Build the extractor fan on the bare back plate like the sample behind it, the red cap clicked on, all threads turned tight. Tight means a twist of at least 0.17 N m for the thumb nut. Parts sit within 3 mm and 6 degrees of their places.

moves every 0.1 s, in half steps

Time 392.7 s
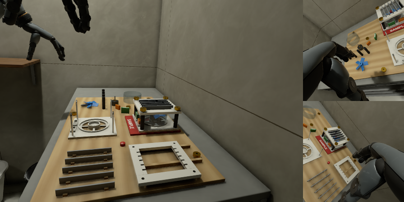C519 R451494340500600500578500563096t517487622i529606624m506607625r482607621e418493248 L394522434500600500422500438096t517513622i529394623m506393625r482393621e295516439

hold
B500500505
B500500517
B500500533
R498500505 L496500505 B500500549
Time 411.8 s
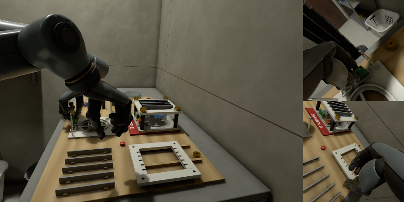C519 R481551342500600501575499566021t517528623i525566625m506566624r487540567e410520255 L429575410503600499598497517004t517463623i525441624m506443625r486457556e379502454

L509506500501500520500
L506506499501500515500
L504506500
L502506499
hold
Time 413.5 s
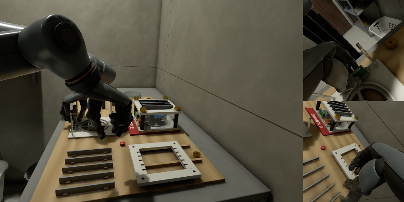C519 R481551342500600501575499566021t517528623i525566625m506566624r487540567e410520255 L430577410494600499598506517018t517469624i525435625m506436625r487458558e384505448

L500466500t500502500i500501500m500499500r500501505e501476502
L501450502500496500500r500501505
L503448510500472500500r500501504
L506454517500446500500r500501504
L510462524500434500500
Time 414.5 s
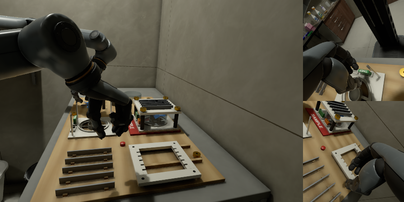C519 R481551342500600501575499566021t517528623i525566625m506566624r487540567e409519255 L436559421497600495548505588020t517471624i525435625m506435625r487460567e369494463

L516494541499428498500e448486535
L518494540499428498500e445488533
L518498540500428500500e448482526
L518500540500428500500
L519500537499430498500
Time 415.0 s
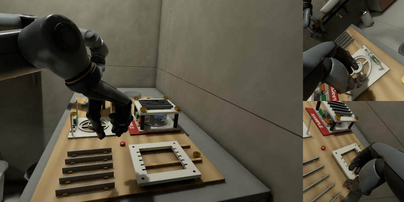C519 R481551342500600501575499567021t517528623i525566625m506566624r487540567e410520255 L441558432500600495480505598020t517471624i525435625m506435625r487460567e355490471

L519504537499430498500
L518506540500428500500
L518506540502428499500e462474508
L520506539502428499500e471470504
L519506537502430499500
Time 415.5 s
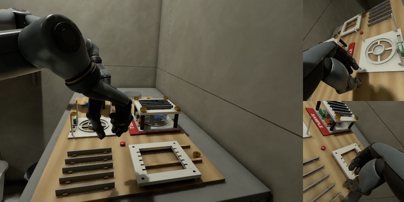C519 R481551342500600501575499567021t517528623i525566625m506566624r487540567e410520255 L446559443503600496423505563020t517471624i525435625m506435625r487460567e344484473

L518508536502432499500
L518508531501436497500
L518508531501436497500e489516505
L517512534502432499500e496532506
L519514537502428499500e508530503
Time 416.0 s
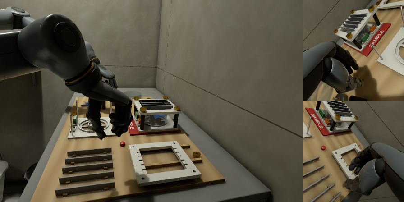C519 R481551342500600501575499567021t517528623i525566625m506566624r487540567e410520255 L451562453504600500400504505020t517471624i525435625m506435625r487460567e342485474

L522512538501426497500
L524512537501426497500
L521516536500426500500
L521518536501430502500
L519520537503436501500
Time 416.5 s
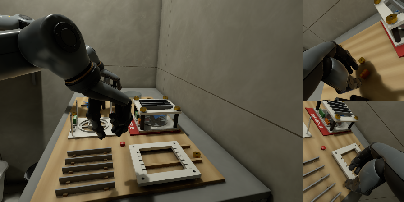C519 R481551342500600501575499566021t517528623i525566625m506566624r487540567e410520255 L457566463504600502420504441020t517471624i525435625m506435625r487460567e351493473

L514520527502456499500
L506520512
L502514504
L499506503
hold
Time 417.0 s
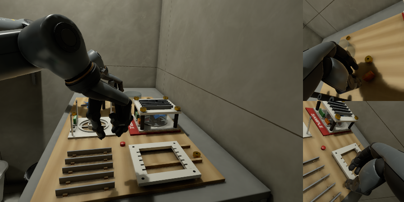C519 R481551342500600501575499566021t517528623i525566625m506566624r487540567e410520255 L459570467504600504433505426020t517471624i525435625m506435625r487460567e355497471

hold
L512518494501500502500e518504491
L523536488e532512484
L521544489e524522485
L511546495t500497500i500503500m500504500
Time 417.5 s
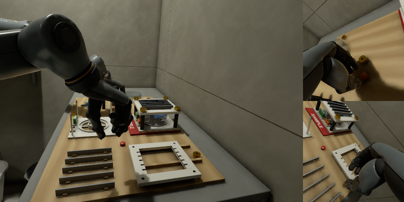C519 R481551342500600501575499566021t517528623i525566625m506566624r487540567e409519255 L462576465503600504433505426020t517471624i525435625m506435625r487460567e360499468

L502530499500500500500t500494500i500505500m500506500
L497512499
Lt500495500i500505500m500506500
Lt500495500i500505500m500506500
Lt500499500i500505500m500506500
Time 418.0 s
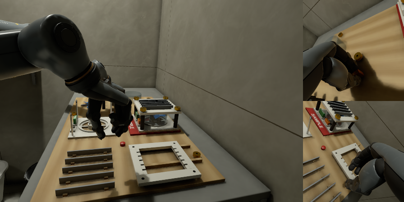C519 R481551342500600501575499566021t517528623i525566625m506566624r487540567e409519255 L462580465503600504433505426008t517466624i525441625m506442625r487460567e361502468

Lt501494498i500502499m500503498
Lt502484494i500506497m500506496r500500497
Lt503474489i499510495m500509493
L500500500t503474489i499512495m500511494r500500497
Li499513495m500512494r500500497
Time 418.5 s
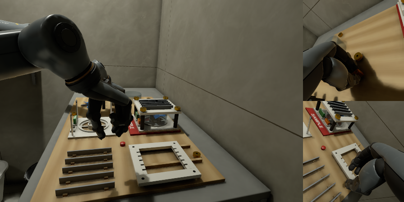C519 R481551342500600501575499567021t517528623i525566625m506566624r487540567e409519255 L462581465503600504433505426004t517463623i525442624m506443624r487460564e361502468

L499496498r500500497
L495484489r500500497
L490468476500502500500r500500497
L477462451500510500500
L467464427500520500500r500499497
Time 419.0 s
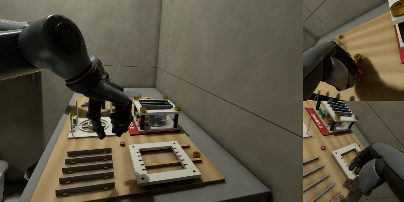C519 R481551342500600501575499566021t517528623i525566625m506566624r487540567e409519255 L460575459503600504430505429004t517463623i524442624m506443624r487460560e359499469

L462470416500522500500e481476512
L459474411500524500500
L461478410501524502500r500499499
L461480410499524503500
L460484408498524501500
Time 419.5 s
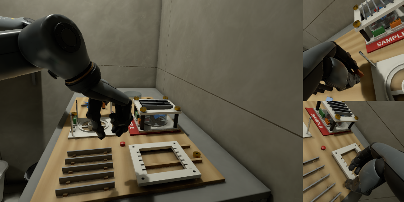C519 R481551342500600501575499567021t517528623i525566625m506566624r487540567e409519255 L449568435504600503416505446004t517463623i524442624m506443624r487458557e355495471

L458488409500524500500e502496499
L457492407500524500500e509498495
L460496408498522501500e515500494
L460504408498524501500
L462514412501524502500
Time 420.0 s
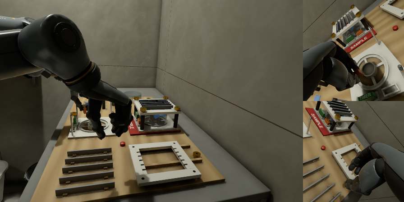C519 R481551342500600501575499566021t517528623i525566625m506566624r487540567e409519255 L438566409505600502406505467004t517463623i524442624m506443624r487458557e358495470

L469530431501520502500
L476540449498516501500
L486534473
L495524491
hold
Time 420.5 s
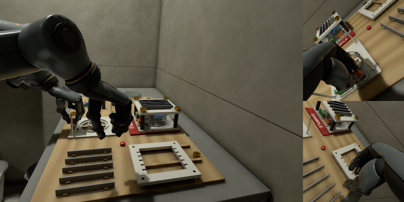C519 R481551342500600501575499566021t517528623i525566625m506566624r487540567e409519255 L433574397504600501403505477004t517463623i524442624m506443624r487458557e362502467

hold
hold
L500500500
L500500500501502502500
L503504501501506511500
L505506502501508520500
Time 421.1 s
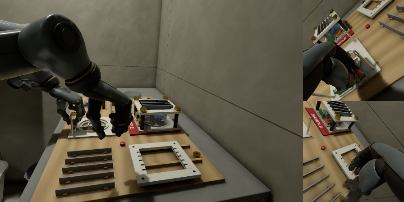C519 R480551342500600501575499566021t517528623i525566625m506566624r487540567e409519255 L433575397501600502402501479004t517463623i524442624m506443624r487458557e362502467

L504506500502506521500e520478490
L504504500503502519500
L502504499502500513500
L502504499
L502504499
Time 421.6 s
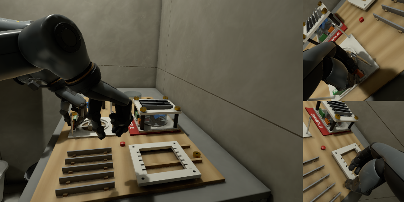C519 R481551342500600501575499566021t517528623i525566625m506566624r487540567e410520255 L433576397487599503402488482004t517463623i524442624m506443624r487458557e366499465

L504502500
L506502499500500496500
L504502498498500492500
L498502501497500486500
L494502501498500479500
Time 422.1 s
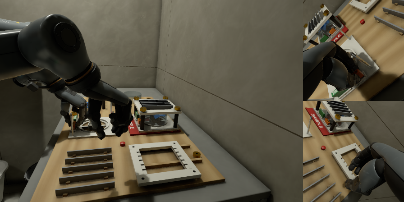C519 R481551342500600501575499567021t517528623i525566625m506566624r487540567e410520255 L434577397491600502402492482004t517463623i524442624m506444624r487458557e365500465

L492504502497500481500
L492506502497500486500
L494508501
L496508502
hold
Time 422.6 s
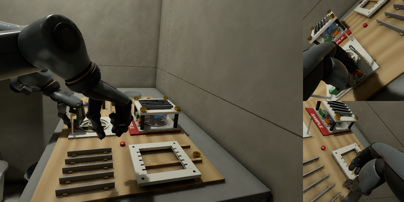C519 R481551342500600501575499566021t517528623i525566625m506566624r487540567e410520255 L433578398504600501402504482004t517463623i524442624m506443624r487458557e361504467

L500502500
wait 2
Lt501488496i499507498m500506497
L500502500t499500500i500501500m500501500
Lt500501500i500499500m500499500
Lt500501500i500498500m500498500
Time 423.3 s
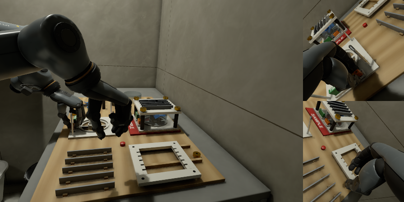C519 R481551342500600501575499566021t517528623i525566625m506566624r487540567e410520255 L433579398504600501402504482007t516465623i525441625m506443625r487458557e361504467

Lt500501500i500498500m500498500
Lt500502500i500497500m500497500
L500492500t500505500i500495500m500494500r500501504
L500482500t500503500i500498500m500497500r500501505
L500464500t500507500i501494500m500493500r500502506
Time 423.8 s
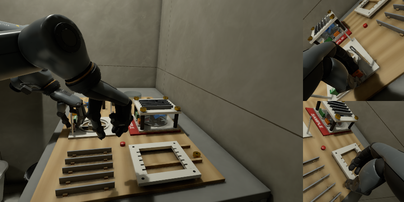C519 R481551342500600501575499567021t517528623i525566625m506566624r487540567e410520255 L433577398504600501402504482016t516469623i525436625m506437625r487459560e361503468

L501448506t500511500i501489500m500490500r500501505e492466506
Re500498500 L507432530500506500500t501515500i501484500m500485500r500501504e471446517
L514424554500512500500t501512500i501488500m500488500r500500503e447438525
L520436578501514502500e436440524
L525452593499514503500
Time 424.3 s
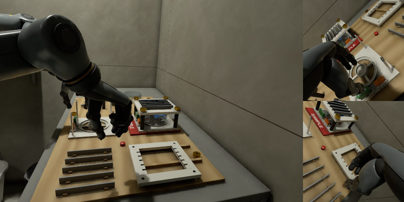C519 R481551342500600501575499566021t517528623i525566625m506566624r487540567e410520254 L436560408504600501401504489047t517484624i526421625m506422625r487460566e351489472

L527470601499516503500
L529480604500516500500
L529488604500514500500
L530494606501514502500
L529502604501514502500
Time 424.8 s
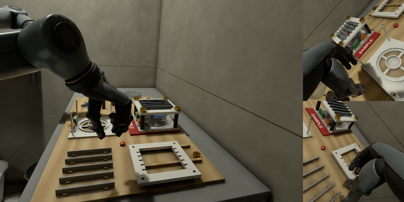C519 R480551342500600501575499567021t517528623i525566625m506566624r487540567e410519254 L443555437502600499400502503048t517485624i527420625m506421625r487460566e338483475

L530506606501514502500
L529512604501516502500
L528516603501516502500e522498495
L528522603501516502500e533506494
L527526596503514501500
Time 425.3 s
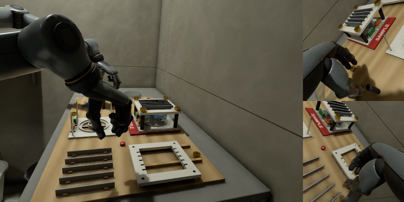C519 R481551342500600501575499566021t517528623i525566625m506566624r487540567e410519254 L451559466501600499402501518048t517485624i527420625m506421625r487460566e342483474

L522534583503512501500
L518538565501510502500
L509532536500506500500
L502522513
L498510501
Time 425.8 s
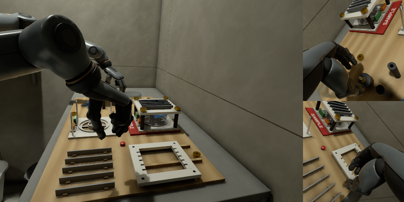C519 R481551342500600501575499566021t517528623i525566625m506566624r487540567e409519254 L455567480500600499403500525048t517486624i527420625m506421625r487460566e350490473

hold
hold
hold
L503524501
L503548501
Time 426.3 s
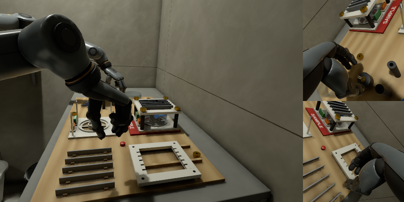C519 R480551342500600501575499567021t517528623i525566625m506566624r487540567e410519255 L455570480500600500403500525048t517485624i527420625m506421625r487460566e350491473

L501558502
L501552502t500496500i500503500m500503500e515520494
L500534500t500494500i500505500m500505500
L500510500m500505500
L499500498t500496500i500505500m500505500
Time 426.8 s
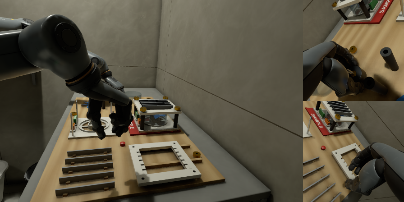C519 R481551342500600501575499567021t517528623i525566625m506566624r487540567e410520255 L456581481500600500403500525040t517481624i526424625m506425625r487460566e353496472

Lt500501500i500505500m500505500
Li499505500m500505500
Li499505500m500505500
Li500501500m500506500
Lt500490499i500504499m500504499
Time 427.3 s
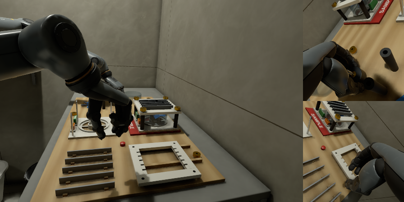C519 R481551342500600501575499566021t517528623i525566625m506566624r487540567e410520254 L456580481500600500403500525036t517483624i526430625m506431625r487460566e353496472

Lt501479496i499508498m500507497r500500497
Lt502475494i499510497m500508496
L500496500t501481496i499508498m500507497r500500497
L500476500t502480496i499511498m500510497r500500497
L500452496m500511496r500500497
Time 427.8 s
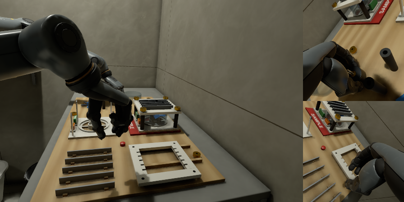C519 R481551342500600501575500566021t517528623i525566625m506566624r487540567e410520254 L455579481500600500403500525032t517479623i526430625m506431625r487460563e353495472

L499432480t502478495i499512497
L495424460t503476494i499512497m500512496r500500497
L493436434t503474493i499513496m500513495
L491456412t503473492i499514496r500499497e482460500
L492472401
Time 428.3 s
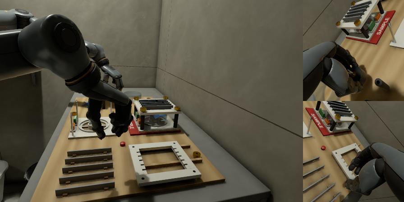C519 R481551342500600501575499567021t517528623i525566625m506566624r487540567e410520255 L454563467500600500403500525032t516479624i526431625m506432625r487460558e347485473

L491478399
L490484397r500499499
L490488397
L490494397
L491498399
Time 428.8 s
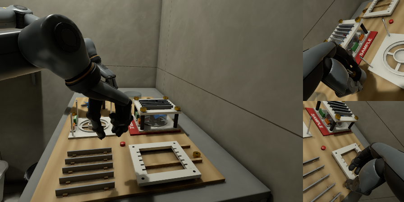C519 R481551342500600501575499567021t517528623i525566625m506566624r487540567e410520255 L452559439500600500403500525031t516479623i526431625m506432625r487458557e347482472

L490502397e526506493
L490506397e533508490
L491520403e540518486
L492538414
L494554449
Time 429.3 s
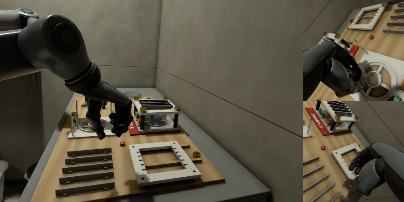C519 R481551342500600501575499566021t517528623i525566625m506566624r487540567e410520254 L450563412500600500403500525031t516479623i526431625m506432625r487458557e356487470

L498562483
L499548503
L499526503
L500508500
hold
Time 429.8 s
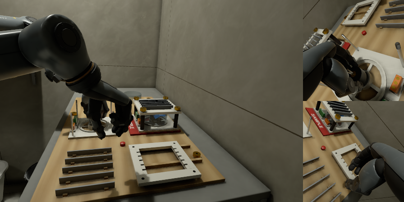C519 R481551342500600501575499567021t517528623i525566625m506566624r487540567e410520255 L449574410500600500403500525031t516479623i526431625m506432625r487458557e359494469

hold
hold
L498500501t504473493r500499500
L498502501
L498504501
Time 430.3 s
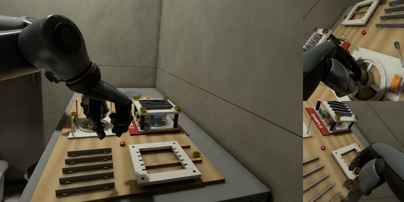C519 R481551342500600501575499567021t517528623i525566625m506566624r487540567e410520255 L449574410500600500403500525031t517479624i526431625m506432625r486457557e359494469

L498506501
L498506501
L498508501
L500508500
L499508498
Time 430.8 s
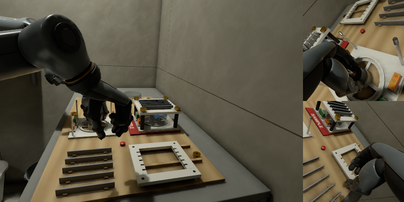C519 R481551342500600501575499566021t517528623i525566625m506566624r487540567e410520255 L449577410500600500403500525031t517479624i526431625m506432625r486457557e359496469

L500508500
L500508500
L500506500
hold
hold
L498506501t502486497i499507498m500506498
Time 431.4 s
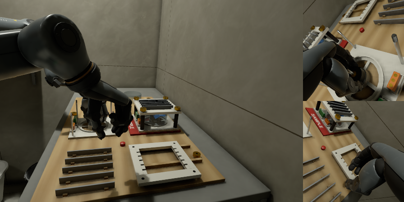C519 R481551342500600501575499566021t517528623i525566625m506566624r487540567e410520255 L449578410500600500403500525031t517479624i526431625m506432624r486457557e359497469

Lt499500500i500501500m500501500
L498506501t500501500i500499500m500499500
Lt500501500i500498500m500498500
Lt500501500i500497500m500497500
L500502500t500502500i500497500m500496501
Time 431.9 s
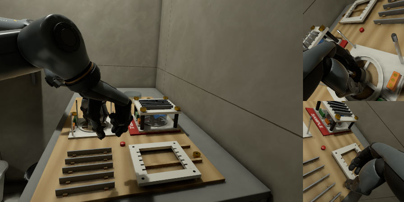C519 R480551342500600501575499566021t517528623i525566625m506566624r487540567e410520254 L449578410500600500403500525036t517482624i526429625m506432624r486457557e359497469

L500496500t500506500i501492500m500488501r500501504
L500486500t500505500m500487501r500501505
L500472500t500502500r500501505
L498458501m500498500r500501505e493468504
L498448501m500502500r500501505
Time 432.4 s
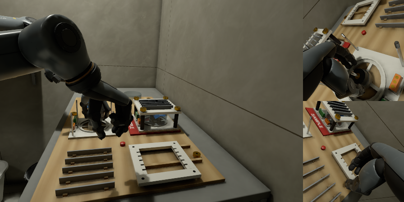C519 R481551342500600501575499566021t517528623i525566625m506566624r487540567e410519254 L449573410500600500403500525051t517487624i526421625m506418625r487459562e358493469

L499448498t500499500r500501504
L499468498
hold
hold
hold
Lt499501500i500497500
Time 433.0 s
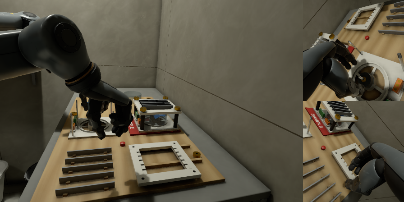C519 R481551342500600501575499566021t517528623i525566625m506566624r487540567e409519255 L449566410500600500403500525049t517486624i526421625m506421625r487460566e357489470

Lt499513501i502484498m500491500r500500506
Lt499530497i503466492m500477497r500490529
Lt500543487i505457484m500459489r497453547
Lt501538482m500461486r494425536
Lt501525485i502480488r493425512
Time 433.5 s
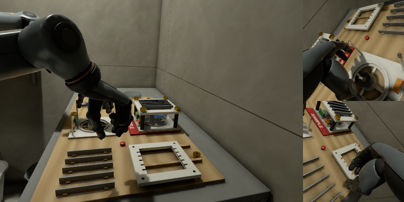C519 R481551342500600501575499566021t517528623i525566625m506566624r487540567e409519255 L449566410500600500403500525096t517522617i531379612m506384617r484422614e357489470

Lt500515489m500485491
hold
Lr499489494
hold
hold
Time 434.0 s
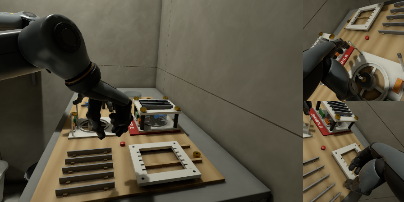C519 R481551342500600501575499566021t517528623i525566625m506566624r487540567e409519255 L449566410500600500403500525096t517537606i532370606m506369608r480371605e357489470

L505478513500496500500t500494504i499505505m500506505r501506505
L511460530500492500500t500492508i499511509m500511509r501512510
L518458558500486500500t500488510i499512510m500512510r501512510
L526466586500480500500t500490507i499507505m500506504r501505504
L531476601500474500500t500495503i500503501m500501499r500504503e480484506
